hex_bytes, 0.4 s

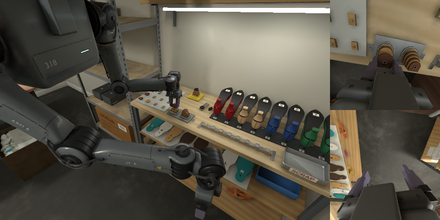R 110 583 262, 0 100 0, -36 0 -93, 94. L 42 619 910, 0 100 0, 80 0 -60, 43. Base. Camera 699, -2 59 81, 100 4 0

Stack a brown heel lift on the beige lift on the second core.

80080080080080080000080B802895800800800A5E800800800
